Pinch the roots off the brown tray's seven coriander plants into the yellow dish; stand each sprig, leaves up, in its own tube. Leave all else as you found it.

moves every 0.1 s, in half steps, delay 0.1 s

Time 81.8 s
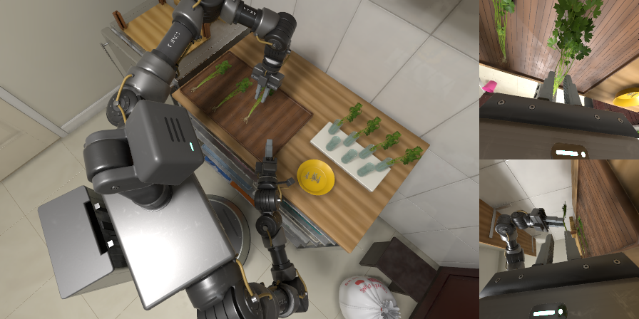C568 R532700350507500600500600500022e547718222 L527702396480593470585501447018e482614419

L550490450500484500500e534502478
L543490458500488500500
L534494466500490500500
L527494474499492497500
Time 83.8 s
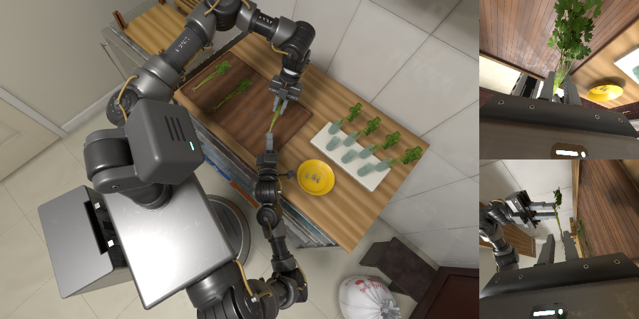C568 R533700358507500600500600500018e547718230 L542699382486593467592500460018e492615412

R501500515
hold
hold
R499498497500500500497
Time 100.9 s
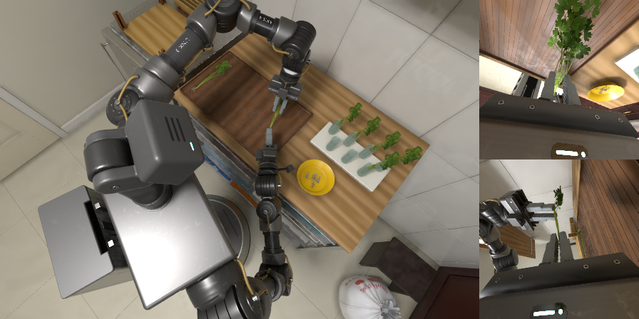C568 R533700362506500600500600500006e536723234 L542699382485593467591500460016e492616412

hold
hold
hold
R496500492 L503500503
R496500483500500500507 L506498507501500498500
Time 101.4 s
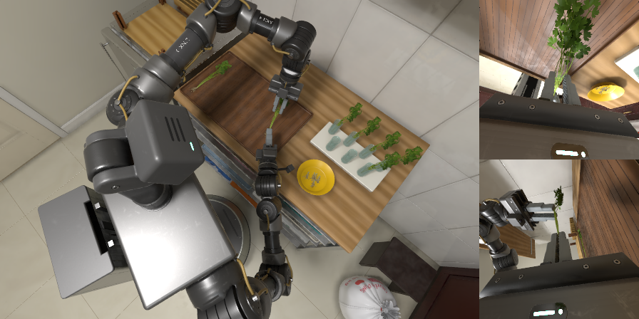C568 R533700362506500600500600500003e536723234 L542699382485593467591500459016e492616412

R493502467498502495500 L517494511506504496500
R499504457492502488500 L530490507511512493500e526474471
R515508454484504475500 L542484490521522489500
R538510456477506464500 L554476471530530483500
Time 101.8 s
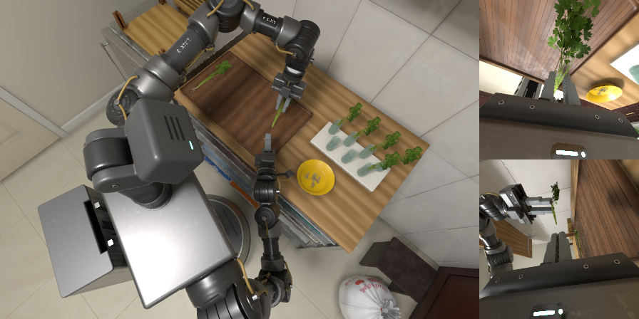C568 R532701356508504600506600496003e536724229 L546698384486595472589500455016e495614410

R549512461472506455500 L562470459534536478500
R553512460466506453500 L565468456535538475500
R553516460462504452500 L568468455535540470500
R554516458462500452500 L567468452531542469500
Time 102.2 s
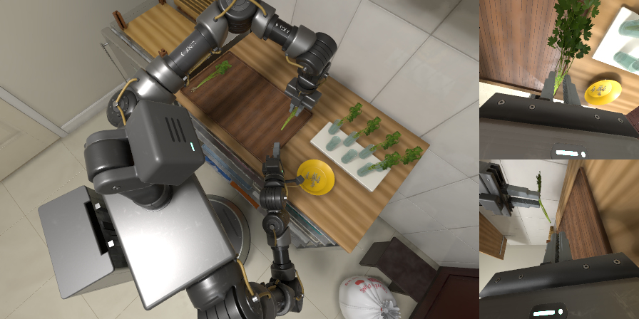C568 R542703348515520597535591476003e544720223 L558693376497600497575500434016e503605399

R551516459462496454500 L567468452527540467500
R554514458461494456500 L568470455526540465500
R554514458460492459500 L567474457523540462500
R554516458459490461500 L567478457521540461500
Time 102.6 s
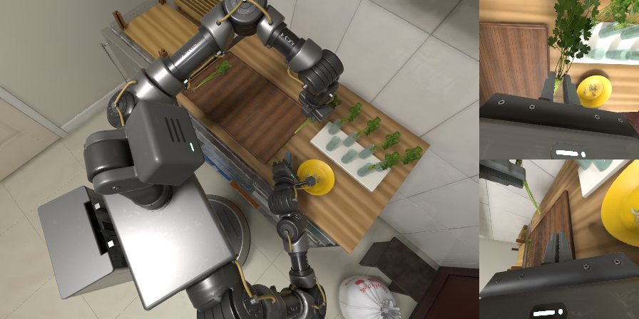C568 R553706340522538590561566457003e558711220 L572687367522597514554500416016e508599389

R554516458457488461500 L569484457519540460500
R556518459456486462500 L569492457515540459500e507504492
R554516458459484468500e591372532 L568498459512540457500
R548518462460484475500e570390530 L568500459510542457500
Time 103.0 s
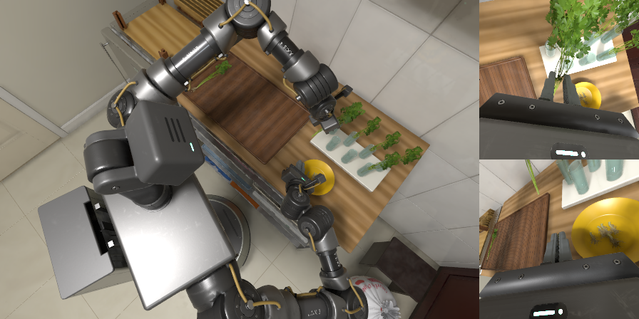C568 R564709331528555579579533449003e578690221 L586684358551585516529500404016e510598385

R542514467465484479500e548410526 L568502459505542457500
R536512473470486483500e531434520 L568502461503540458500
R530510477475488486500e520452514 L562502465500536460500
R524508481478490490500 L557502468499532463500
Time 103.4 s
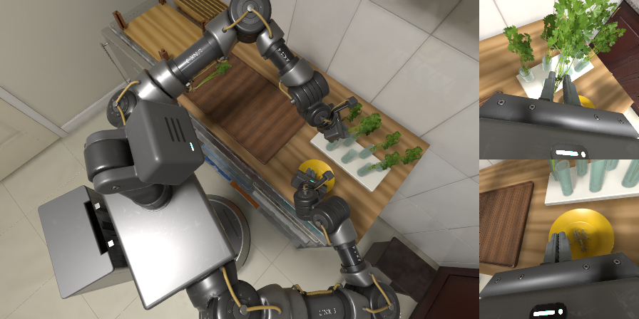C568 R572711325530566569588510453003e588673225 L599684350575566501501500400016e510605389

R518506485484492492500 L547502472497528469500
R512504490489494496500 L541502477495526473500
R507502494494496498500 L534500483496520477500
L528500487494518481500
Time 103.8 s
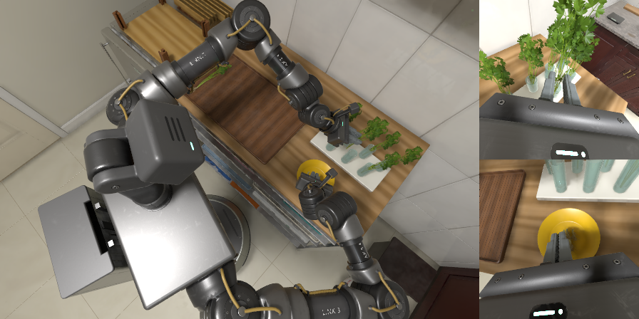C568 R575712322530571563590501456003e591667227 L608684345585551487485500401016e510616394

L521500489497514486500
L514500492498510489500
hold
hold
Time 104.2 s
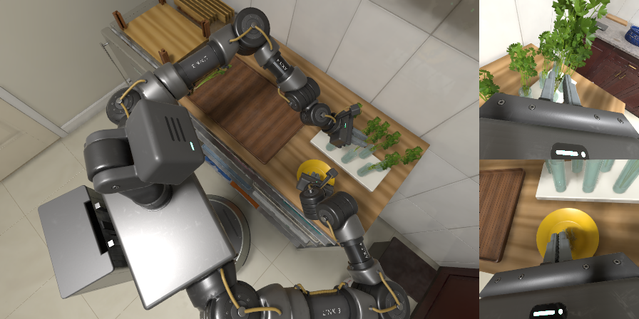C568 R576713322529572563590500457003e591667227 L613684342588541477475501403016e510622396

L500500500
hold
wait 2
R500512500 L500518500
R498526499 L500538500
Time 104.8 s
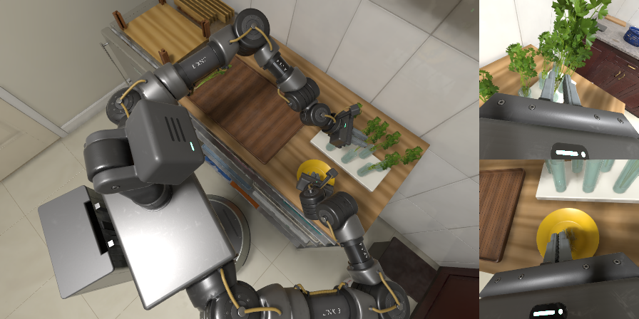C568 R576713322529572563590501457003e591667227 L613684342588541477475501403016e510623396

R500538500 L500558500
R500540500 L501562498
R500538500e487526484 L500560500e501562503
R498534499e485532484 L498554499
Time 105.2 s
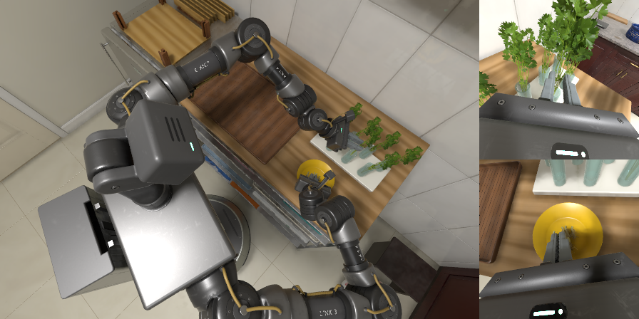C568 R576719322529572563590501457003e588673224 L613694342588541477475501403016e512630395

R497526501e486528486 L499542502
R497520501500498500519e487524489 L498530499500500500522
L500514500
R499504497
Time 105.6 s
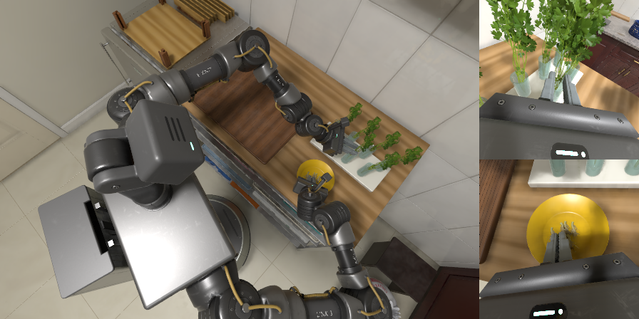C568 R575724322529572563590500457003e586678221 L613702342588541477475501403016e512639395

hold
hold
hold
hold
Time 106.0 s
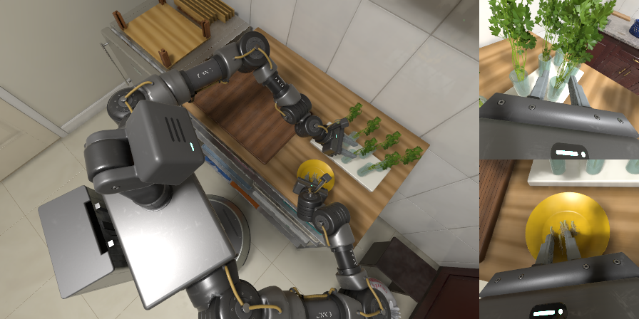C568 R575725322529572563591500458022e586678221 L613703342588541477475501403038e512640395

hold
hold
R496488492 L479492505
R491472484 L457484512497500501500
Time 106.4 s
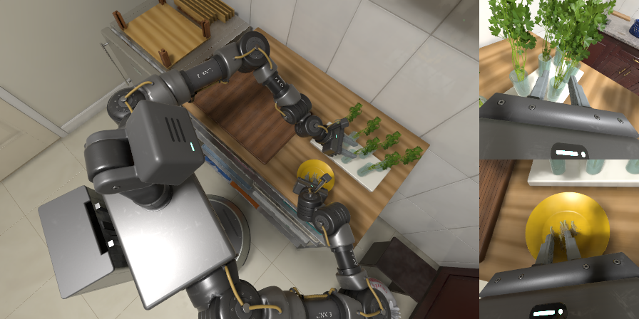C568 R575725322529572563591500458022e586678221 L613703342588541477475501403038e512640395

R486456474 L430474521499500502500
R480448469500502500500 L414472530500498504500
R472438466506504502500 L400478546503492510500
R466430470512508507500e527424514 L392490562504486518500
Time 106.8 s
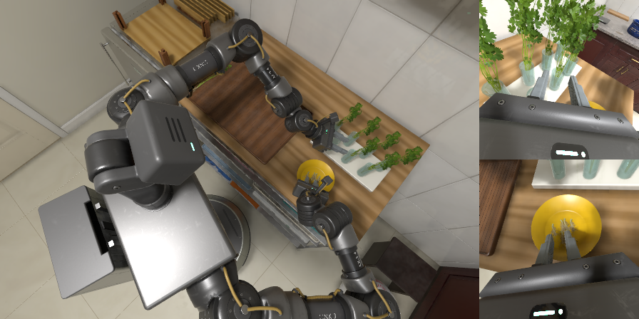C568 R573718317529572563591501458022e589672221 L601699346588542477475500403038e505635404

R459440489522514515500e520440514 L389502574505480527500e434454557
R455458513531518520500e504486508 L393510582506478534500
R453478534535518526500e482552491 L392518590504476540500
R457486542537516527500e454604470 L396518591504474540500
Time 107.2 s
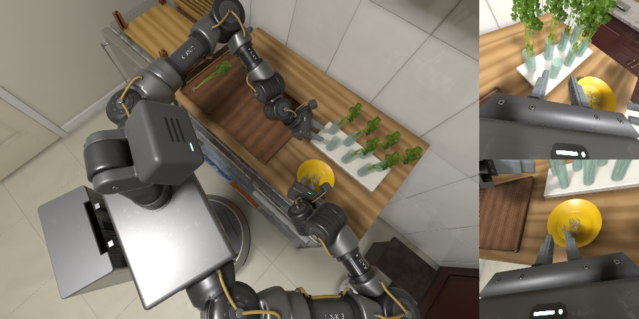C568 R565706315529565570586515451022e592663223 L579699359582556489487499401038e492625415

R459492542536516528500e428650454 L394520591502472541500e451454522
R459492540538516529500e392672447 L392518590502472541500e446466525
R461490543538514531500e366678454 L391518592500472540500e444468524
R465490542537512533500e349664470 L390518594498474540500e440476525
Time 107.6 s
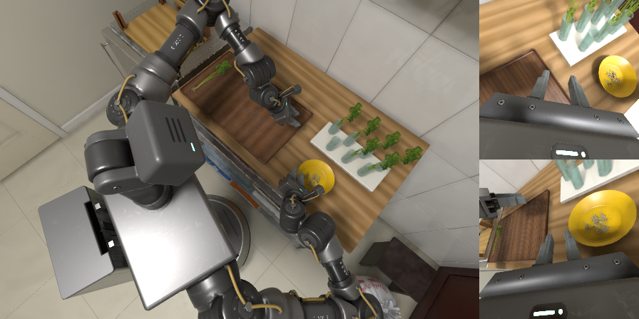C568 R557704323526552582575543449022e580687217 L558702376565576502504499400038e482616420

R466490541537510533500 L391518592495474541500e436490528
R466492539535508532500 L391520592494472540500e432494528
R466492541534506534500 L394518591492472540500e430500527
R466490541534506536500 L392518590490474539500e426512528
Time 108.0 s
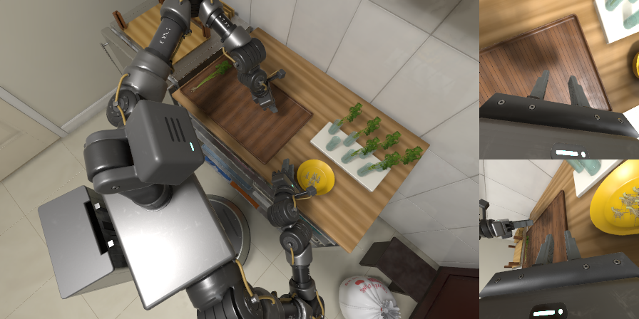C568 R549703331521537590558569458022e553714213 L537705394542590509522499402038e468613425

R466492541533504538500 L394516589488474538500
R465492538531502537500 L392518590488474538500
R468494535530500535500 L394516589487474536500
R471494532526498533500 L395516587485474535500
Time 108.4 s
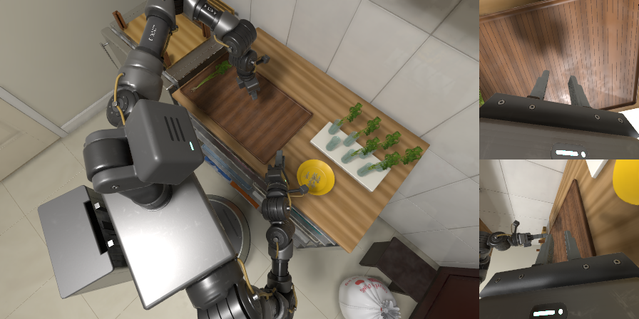C568 R542701339516522596537589474022e536723216 L516709411517598506538499408038e454615430

R472494530523496530500 L396516585483474534500
R475494527519496529500 L398516584482474532500e464508506
R478496524516496525500 L405516578483476530500e480506503
R482498519514496520500 L411512572483478528500
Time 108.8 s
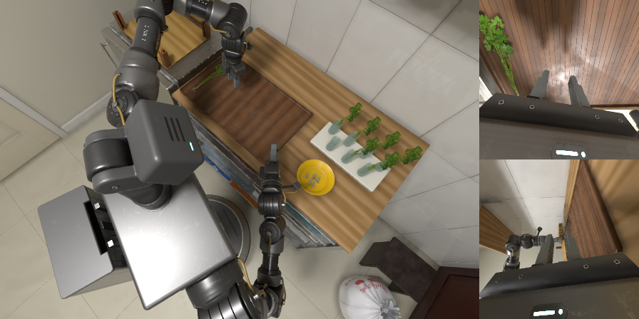C568 R537700345511509599516598489022e529726220 L495712428495600495554499416038e444618432

R484498515511496517500 L423510563485482524500
R487498512510496514500 L435510555487484519500
R489498511507496511500 L445508546488488515500
R493500508505498508500 L453508536489490513500
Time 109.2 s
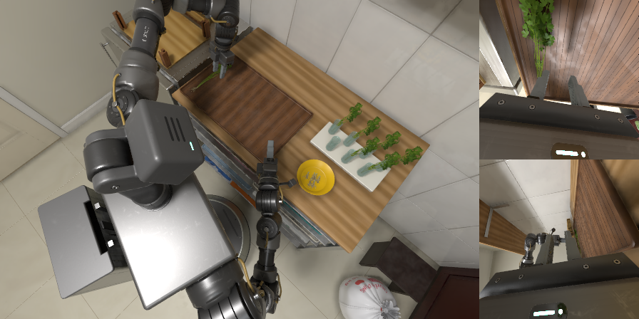C568 R533700349508502600504600498022e526727222 L479714441480596482565499424038e442620432

L466504528492492510500
L475504521495494507500e522498498
L488502510498496506500
hold
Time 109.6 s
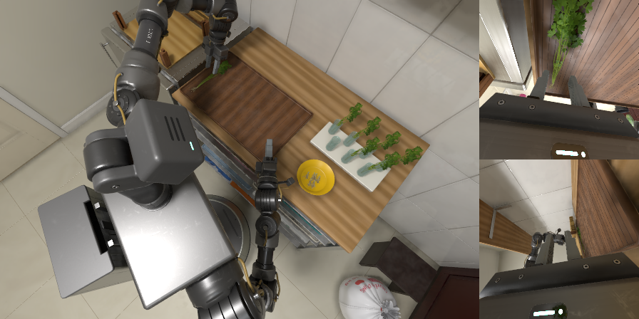C568 R532700350507500600500600500022e525727223 L472716447475594475570499428038e445621432

L500498500
hold
hold
hold
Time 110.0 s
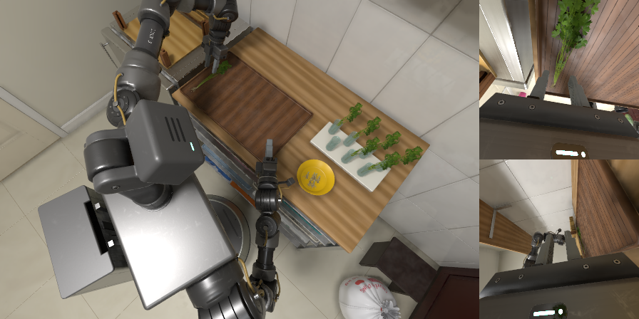C568 R533700350507500600500600500022e525727223 L471716447474593474570500429038e447621432

hold
hold
hold
hold
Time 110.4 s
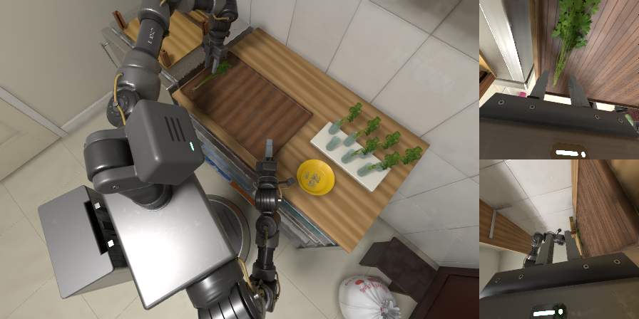C568 R533700350507500600500600500022e525727223 L471716447474593475570500429038e446621432

L499518497500502500497
L498536495500502500496
L498546495
L501542498501500498497
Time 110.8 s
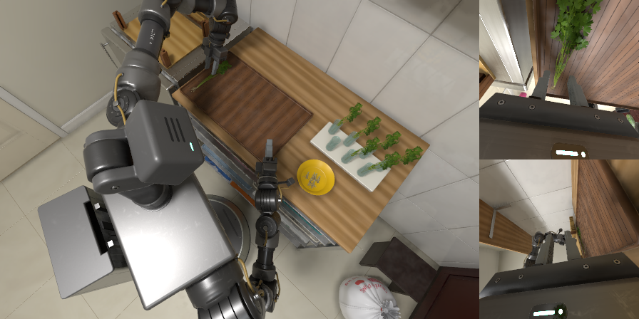C568 R533700350507500600500600500022e525727223 L471719447474593475570500428034e447623432

L500536500
L500526500
L500514500
hold
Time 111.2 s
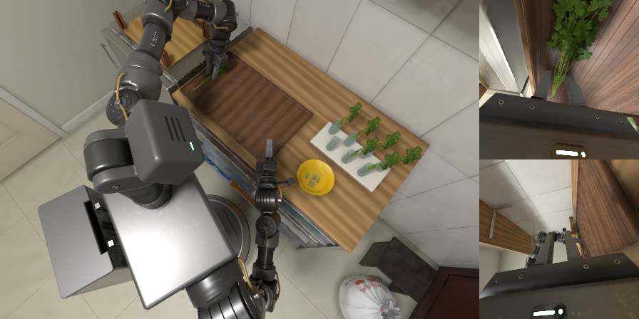C568 R533700350507500600500600500022e525727223 L471726447474593475570500428031e448627433

hold
L501500498500500500497
L501500498500500500496
hold
